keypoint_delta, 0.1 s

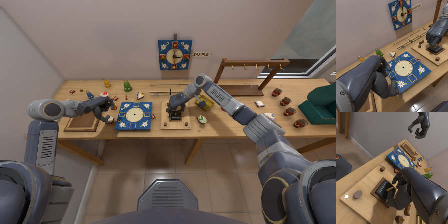R 42 592 406, -7 100 -1, -98 -7 -19, 12, tips 17 28 106, 18 66 108, 7 44 74, -10 40 66, -21 40 59. L -268 491 331, 34 94 0, -16 6 -98, 18, tips 17 -24 107, 17 -70 107, 6 -44 74, -10 -40 66, -21 -39 59. Base. Head 0 55. Camera 1488, 0 82 57, 100 0 0

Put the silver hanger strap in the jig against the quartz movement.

R503485500506499496496499504t500500500i500501500m500500501r500501500l500500500 L500500500499500496501500504t500500500i500500500m500500500r500500500l501500500
